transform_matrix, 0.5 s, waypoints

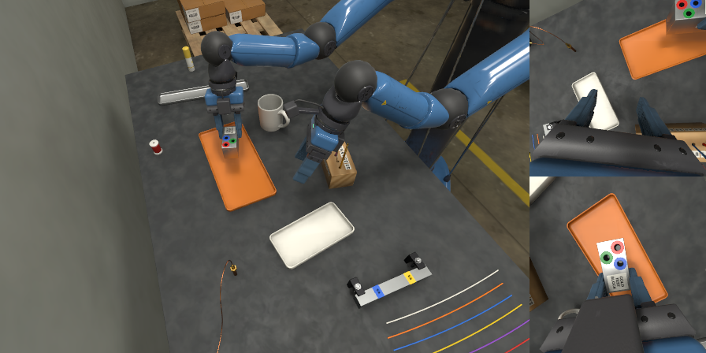R 748 -274 118, 17 21 -96, 78 -63 0, 40. L 716 -31 165, 41 -16 -90, -73 -65 -22, 70. Base. Camera 1031 250 714, -35 -47 -81, -75 66 -6
right matrix: 0.606 0.776 0.172 0.748 0.747 -0.631 0.210 -0.274 0.272 0.001 -0.962 0.118; gripper: 0.040
left matrix: 0.552 -0.726 0.410 0.716 -0.742 -0.653 -0.155 -0.031 0.380 -0.219 -0.899 0.165; gripper: 0.070
base: 0.000 0.000 0.000

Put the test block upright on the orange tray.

right matrix: 0.649 0.737 0.188 0.745 0.707 -0.676 0.208 -0.288 0.280 -0.002 -0.960 0.045; gripper: 0.001
left matrix: 0.552 -0.725 0.411 0.715 -0.742 -0.653 -0.155 -0.031 0.381 -0.219 -0.898 0.165
